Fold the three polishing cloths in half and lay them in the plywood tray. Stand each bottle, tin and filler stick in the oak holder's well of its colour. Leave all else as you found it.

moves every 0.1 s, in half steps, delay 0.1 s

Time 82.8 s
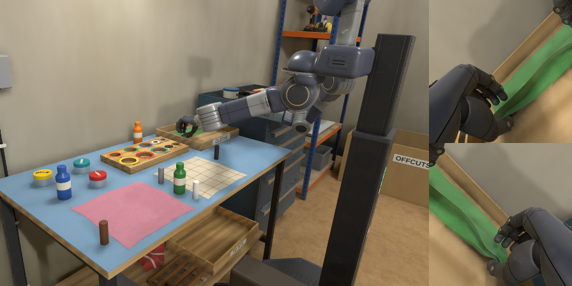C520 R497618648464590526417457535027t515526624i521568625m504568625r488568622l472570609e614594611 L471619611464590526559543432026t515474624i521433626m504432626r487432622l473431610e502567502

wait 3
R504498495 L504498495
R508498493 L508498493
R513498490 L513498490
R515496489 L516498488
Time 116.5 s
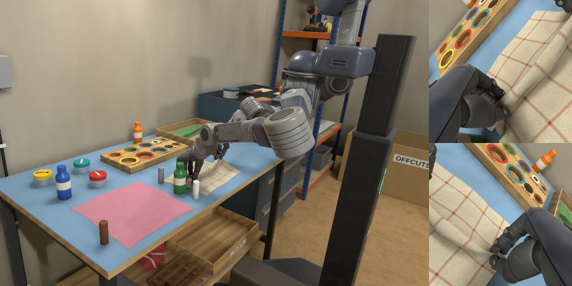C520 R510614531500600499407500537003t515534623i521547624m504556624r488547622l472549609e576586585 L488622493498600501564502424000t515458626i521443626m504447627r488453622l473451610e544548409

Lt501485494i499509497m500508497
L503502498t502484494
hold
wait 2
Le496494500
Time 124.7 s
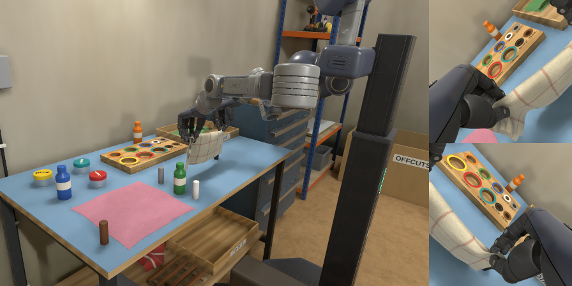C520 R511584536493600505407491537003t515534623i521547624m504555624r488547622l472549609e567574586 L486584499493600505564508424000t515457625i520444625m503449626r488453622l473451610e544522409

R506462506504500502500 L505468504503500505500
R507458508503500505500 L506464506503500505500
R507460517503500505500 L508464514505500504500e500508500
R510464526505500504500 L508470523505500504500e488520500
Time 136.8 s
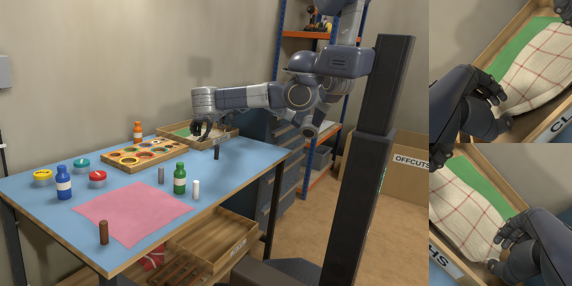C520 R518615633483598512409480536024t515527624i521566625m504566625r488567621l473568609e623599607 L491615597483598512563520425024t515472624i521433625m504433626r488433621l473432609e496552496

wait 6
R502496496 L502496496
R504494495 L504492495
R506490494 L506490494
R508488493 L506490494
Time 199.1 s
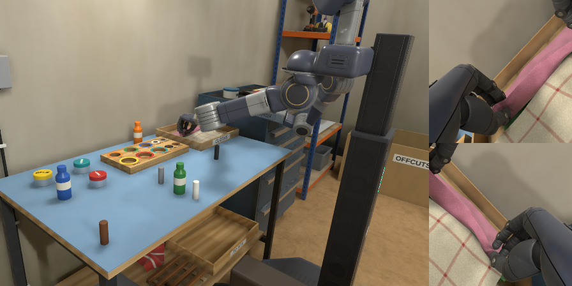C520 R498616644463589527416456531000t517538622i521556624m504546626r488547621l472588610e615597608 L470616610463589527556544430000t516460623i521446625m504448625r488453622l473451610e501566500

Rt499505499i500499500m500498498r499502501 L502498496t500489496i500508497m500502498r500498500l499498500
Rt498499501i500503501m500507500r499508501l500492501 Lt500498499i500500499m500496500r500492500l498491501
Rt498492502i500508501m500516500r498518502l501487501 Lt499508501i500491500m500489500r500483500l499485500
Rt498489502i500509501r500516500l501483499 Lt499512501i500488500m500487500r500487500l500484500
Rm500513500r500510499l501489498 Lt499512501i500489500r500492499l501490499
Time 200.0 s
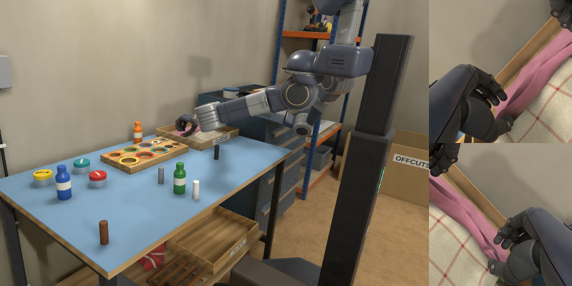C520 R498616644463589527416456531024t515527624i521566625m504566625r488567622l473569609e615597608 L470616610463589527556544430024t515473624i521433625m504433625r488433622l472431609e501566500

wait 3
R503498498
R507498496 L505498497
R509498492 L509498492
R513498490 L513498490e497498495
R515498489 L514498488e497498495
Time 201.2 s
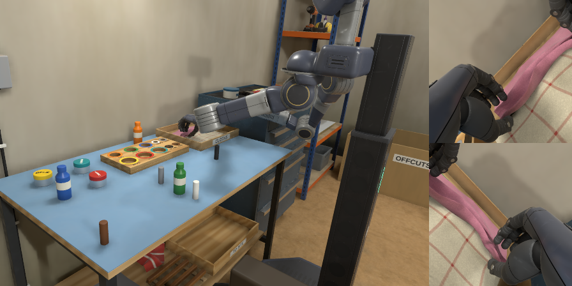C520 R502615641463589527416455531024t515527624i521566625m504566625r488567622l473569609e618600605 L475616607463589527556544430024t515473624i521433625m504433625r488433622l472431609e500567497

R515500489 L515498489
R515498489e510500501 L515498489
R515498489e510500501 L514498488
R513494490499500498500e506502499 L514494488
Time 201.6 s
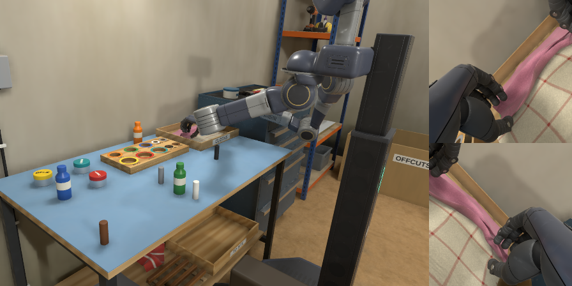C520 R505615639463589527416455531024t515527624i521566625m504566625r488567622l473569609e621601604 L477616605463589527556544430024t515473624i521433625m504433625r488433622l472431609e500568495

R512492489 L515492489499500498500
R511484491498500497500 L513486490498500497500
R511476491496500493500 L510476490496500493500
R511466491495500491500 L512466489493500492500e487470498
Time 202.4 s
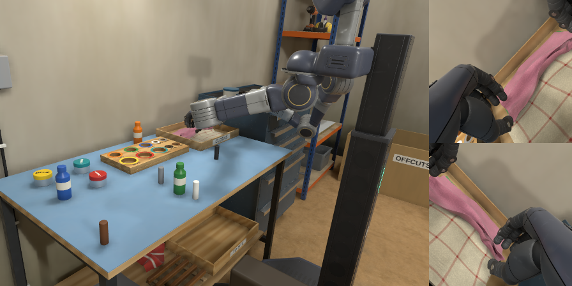C520 R510605634471594521412466534024t515527624i521566625m504566625r488567622l473569609e618596610 L483605600471594521560534427024t515473624i521433625m504433625r488433622l472431609e496559493

R514452488491500489500 L514452485493500488500
R514452488491500489500 L514452485491500489500
R511454487491500489500 L517454486491500489500
R511456487491500489500 L515456487491500489500
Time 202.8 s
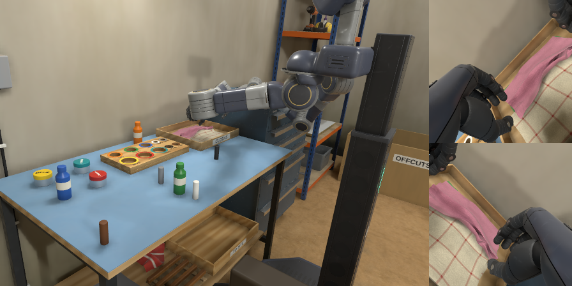C520 R513594632480597515410476535024t515527624i521566625m504566625r488567622l473569609e614590616 L487595597480597515562525426024t515473624i521433625m504433625r488433622l472431609e494551492

R510460490494500490500 L514458488492500491500
R508466491495500491500 L512464489495500491500e496470500
R509472492494500494500 L511474491496500493500e498476504
R508480493497500495500 L508480493497500495500
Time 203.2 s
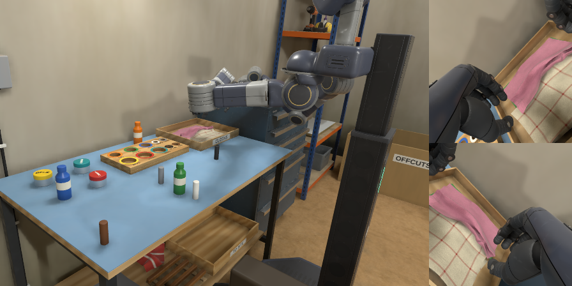C520 R515586629487599510408484537024t515527624i521566625m504566625r488567622l473569609e610584620 L489587594487599510564516425024t515473624i521433625m504433625r488433622l472431609e493545492

R504486495498500497500 L504486495
L501492497
hold
R502498499
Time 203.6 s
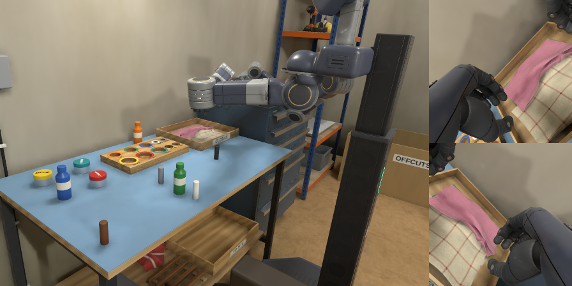C520 R516584629489599508408487537024t515527624i521566625m504566625r488567622l473569609e609583621 L490584594488599509564514424024t515473624i521433625m504433625r488433622l472431609e493545492

hold
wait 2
B500501499
B499508491
B497522475
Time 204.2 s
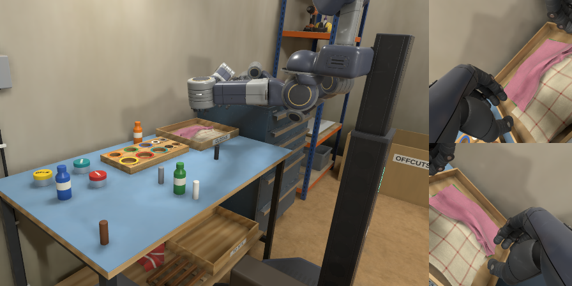C520 R516584629489599508408487538024t515527624i521566625m504566625r488567622l473569609e609583620 L491585594488599509563514424024t515473624i521433625m504433625r488433622l472431609e492545492

L500498493500500500500 B495537458
B494548447
R496496489 B494554441
B494555439
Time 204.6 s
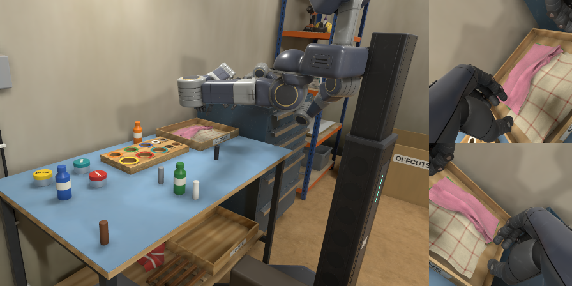C520 R525584624490599510415486551024t515527624i521566625m504566625r488567622l473569609e616583603 L495584594490599511551514415024t515473624i521433625m504433625r488433622l472431609e481545494

B494551443
B495542452
B497529466
B499514484
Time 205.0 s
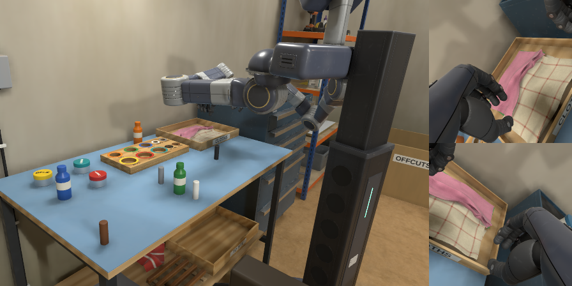C520 R533584620492599512424487563024t515527624i521566625m504566625r488567622l473569609e620583585 L498584594492599512538514408024t515473624i521433625m504433625r488433622l472431609e470545498

hold
hold
hold
hold
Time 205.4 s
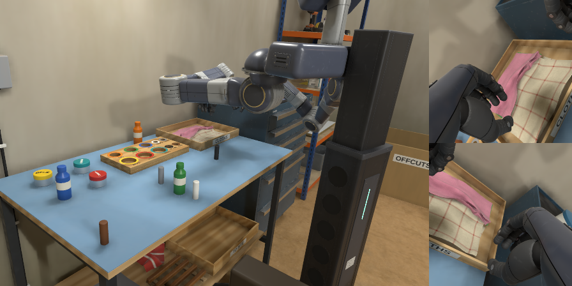C520 R534585621492599511424487564024t515527624i521566625m504566625r488567622l473569609e620583584 L499585595492599512537514408024t515473624i521433625m504433625r488433622l472431609e470544498

hold
hold
hold
hold
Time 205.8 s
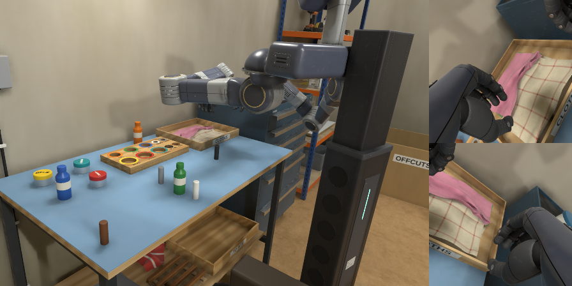C520 R534584620492599511424487564024t515527624i521566625m504566625r488567622l473569609e620583584 L499584595492599512537514408024t515473624i521433625m504433625r488433622l472431609e470544498

hold
Lt500502501i500497501m500499501
Lt499512502i501486503m500492502r500508496l501503500
Lt500526502i502476502m501478503r501520482l504516493
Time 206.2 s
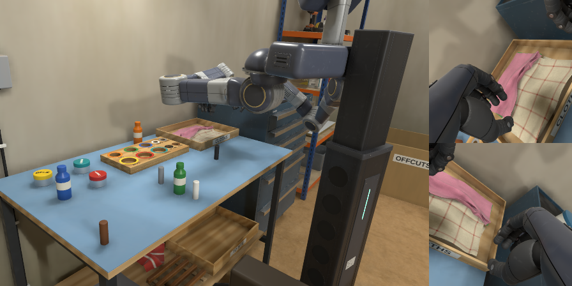C520 R534584620492599511424487564024t515527624i521566625m504566625r488567622l473569609e620583584 L499584595492599512537514408032t515476625i521428627m504431626r488435621l473432609e470544498

Lt500532499i502469498m502470501r502526462l507528476
Lt501527497m502470498r503518456l506525459
Li501486497r501505467l502511461
Ll500502479
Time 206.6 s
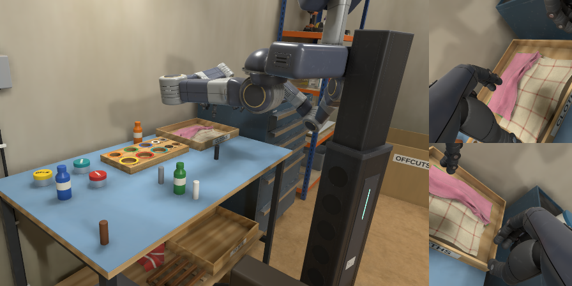C520 R534584620492599511424487564024t515527624i521566625m504566625r488567622l473569609e620583584 L499584595492599512537514408096t515510624i523397625m506396626r490461572l479462568e470544498

Ll500499492
Lt500501500r500500498
Lr500500498
Ll500500499
Lt500497501i500504501m500502500
L499498494t500489501i500508501m500510500
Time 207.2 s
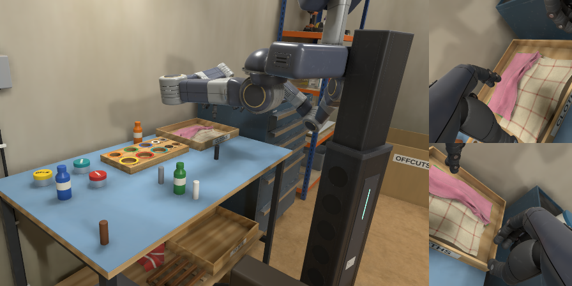C520 R534584620492599511424487564024t515527624i521566625m504566625r488567622l473569609e620583584 L499584595492599512537514408096t515512623i524394624m506394625r490460566l479461560e470544498

L493498488500498500500t500489501m500512500
L486500480500496500500t500495500i500505500m500505500
L482500473500494500500t499499500i500501500
L476500463499492498500t500493501i500505501m500503500r500500499l500500499
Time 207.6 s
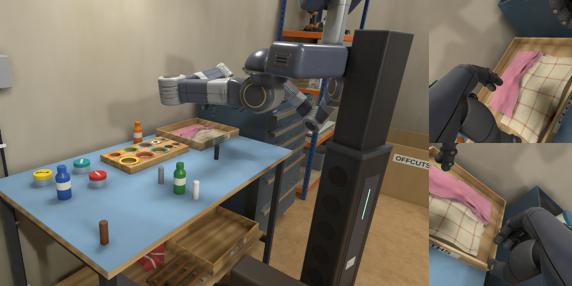C520 R534584620492599511424487564024t515527624i521566625m504566625r488567622l473569609e620583584 L497585592492599512539514409084t515502624i523403625m506404625r490460566l479461560e468545494

L469500453499492498500t500498500i500501500m500501500r500499500e483502459
L458500443499490498500t500493500i500503500m500503500r500500499e480502445
L453500435499486498500t500503500i500500499m500501500e479504436
L450502429498484497500t500503500r500500501l500500501e482504432
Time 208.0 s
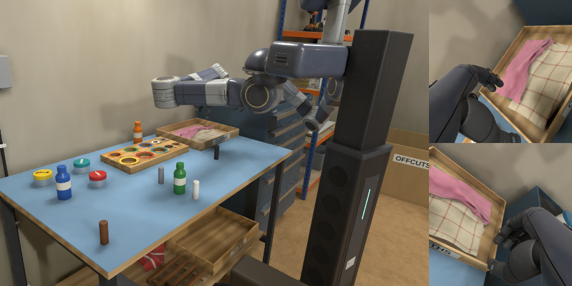C520 R534584620492599511424487564024t515527624i521566625m504566625r488567622l473569609e620583584 L489585581492599511546513412076t515497625i523406626m506406625r490460565l478461559e464546482

L448502426498486497500r500500501e486506427
L448502426496486498500e489506424
L448502426496484498500e494504430
L448502426499484498500l501500500e499504425
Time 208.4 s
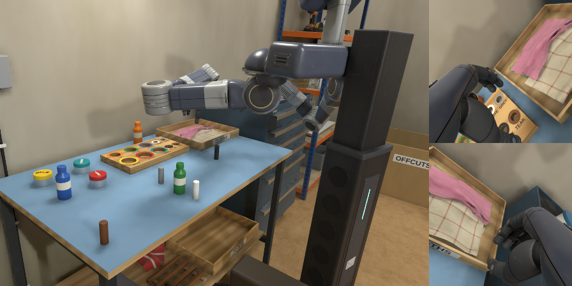C520 R534584620492599511424487564024t515527624i521566625m504566625r488567622l473569609e620583584 L477585565493599508556511418079t515500625i523406625m506406625r490460566l478461560e461547465

L447500427499486498500e503504420
L447500427496486498500e507502427
L448502426496484498500e510502430
L448502426499484498500e516502427
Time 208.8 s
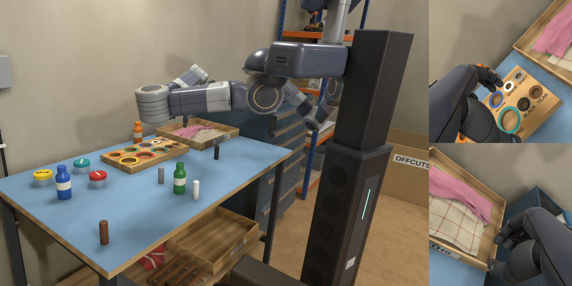C520 R534584620492599511424487564024t515527624i521566625m504566625r488567622l473569609e620583584 L465586549494600506566508425079t515501625i523406625m506406625r490460566l479461560e463548448

L448500426499486498500
L448500426496486498500
L447502427496484498500
L447502427499484498500e528504440
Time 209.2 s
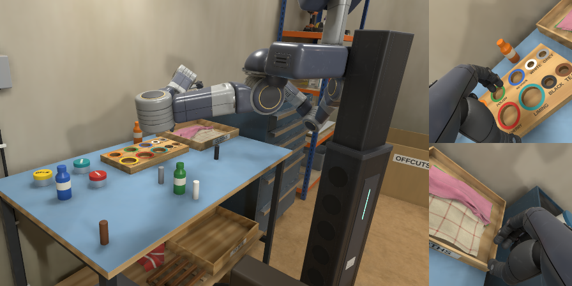C520 R534584620492599511424487564024t515527624i521566625m504566625r488567622l473569609e620583584 L452586532495600504574506433079t515501625i523406625m506406625r490460566l479461560e468549432

L448502426499484498500e528496445
L448502426498484497500
L449500428498486497500
L449500428497486499500
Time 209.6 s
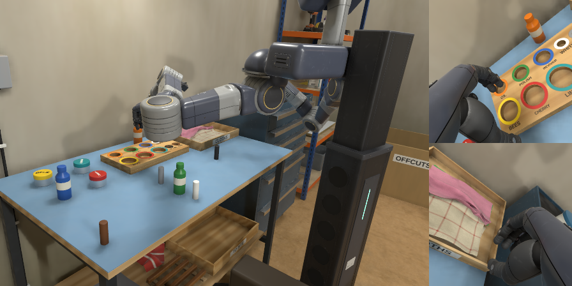C520 R534584620492599511424487564024t515527624i521566625m504566625r488567622l473569609e620583584 L440587516498600503582504442079t515501625i523406625m506406625r490460566l479461560e475550420

L448502426497484499500e528498464
L448500429499484498500e525492467
L450500429499486498500
L454504436499486498500
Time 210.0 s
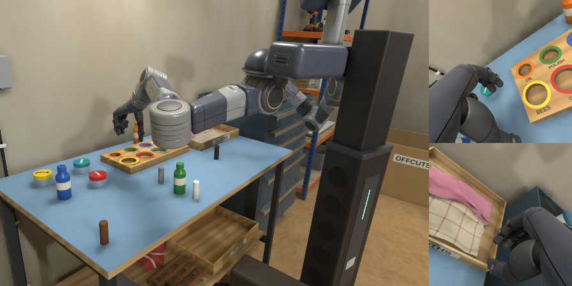C520 R534584620492599511424487564024t515527624i521566625m504566625r488567622l473569609e620583584 L428588500499600501588502452079t515501625i523406625m506406625r490460566l479461560e481549412

L459508445499488498500
L468512456497490499500
L475514464497492499500e506502494
L479518471e508506493
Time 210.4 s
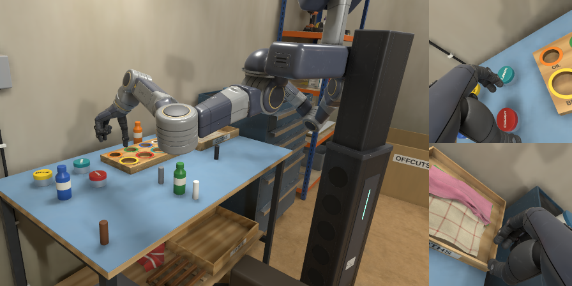C520 R533584620492599511424487564024t515527624i521566625m504566625r488567622l473569609e620583584 L419590489500600500592500460079t515501625i523406625m506406625r490460566l479461560e484551410

L480522472501496502500e507508496
L482528476
L481530479500496500500
L482528480
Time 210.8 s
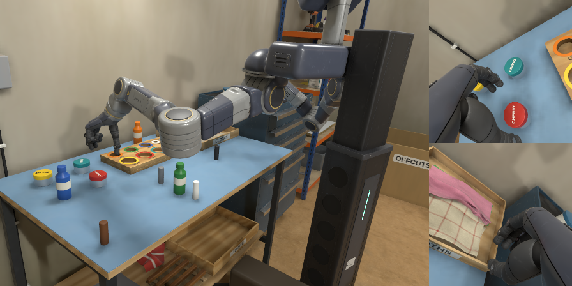C520 R534584620492599511424487564024t515527624i521566625m504566625r488567622l473569609e620583584 L415596483500600501593500462079t515501625i523406625m506406625r490460566l479461560e485554409

L485526481498498501500
L488518484
L494510490501498502500
L500504496
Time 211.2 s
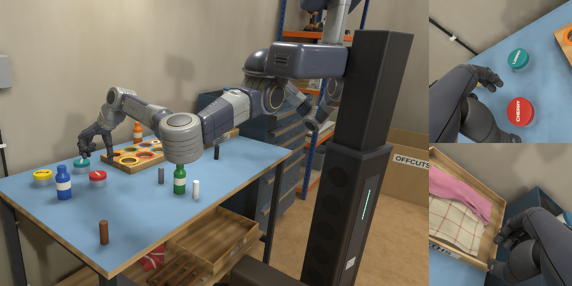C520 R533584620492599511424487564024t515527624i521566625m504566625r488567622l473569609e620583584 L411601479500600500593500464079t515501625i523406625m506406625r490460566l479461560e486556409

L502500499
hold
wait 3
L504498500
L505496501
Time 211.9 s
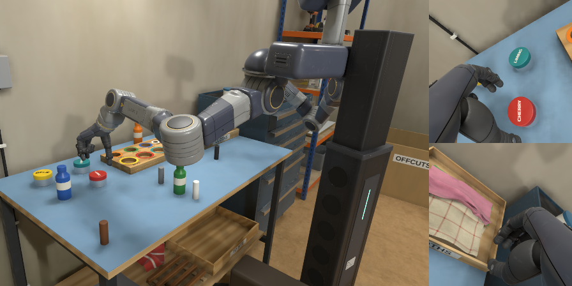C520 R533584620492599511424487564024t515527624i521566625m504566625r488567622l473569609e620583584 L411602479500600500593500464079t515501625i523406625m506406625r490460566l479461560e486556409

hold
hold
hold
L502502499t500499500i500502501
L500506500t500496501i500504501m500503500r500500499l500500499
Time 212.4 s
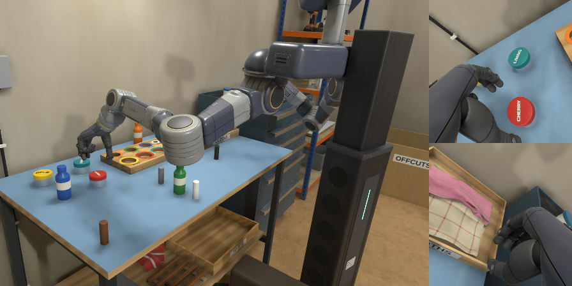C520 R533584620492599511424487564024t515527624i521566625m504566625r488567622l473569609e620583584 L411602479500600500593500464079t515500625i523406625m506406625r490460566l479461560e486557409

L499512503t500498500i500502500r500499500
L500518504t500497500i500502500r500500499
L500524504t500491500i500504500m500504500r500500498l500500498
L500526504t500501500i500501500m500501500r500500501l500500501e495506507
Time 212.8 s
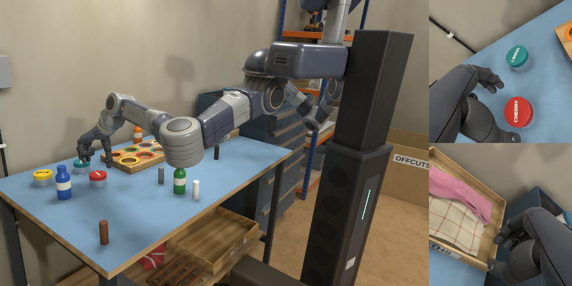C520 R533584620492599511424487564024t515527624i521566625m504566625r488567622l473569609e620583584 L410606480500600500593500464070t515495625i523410626m506410625r490460565l479461559e486559410

L499524503t500503499i500498500m500499500r500500501l500500501
L501520502500500500500
L503520501
L503518501
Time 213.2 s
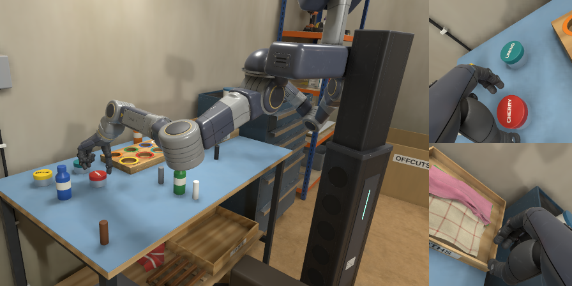C520 R533584620492599511424487564024t515527624i521566625m504566625r488567622l473569609e620583584 L410612480500600500593500464074t515498624i523409626m506409625r490460566l479461560e486561411

L502518499
L502516499
L503512498
L504508500
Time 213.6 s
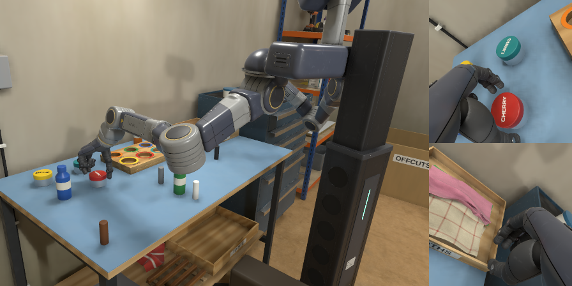C520 R533584620492599511424487564024t515527624i521566625m504566625r488567622l473569609e620583584 L410616480500600500593500464074t515498624i523408626m506409625r490460566l478461560e487563412

hold
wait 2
Lt500493500i500504500m500505500
hold
Lt500494500i500504500m500505500
